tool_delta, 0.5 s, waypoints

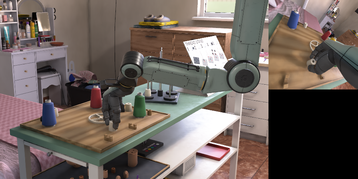R -75 426 1192, 0 100 0, -43 0 90, 27, tips 20 33 149, 31 79 150, 8 79 150, -13 49 80. Base. Camera 464, 0 25 97, 100 -1 0

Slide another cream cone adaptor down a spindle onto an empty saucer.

R500500500500500500478t500508498i499492499m500493498r500500500 B500500500
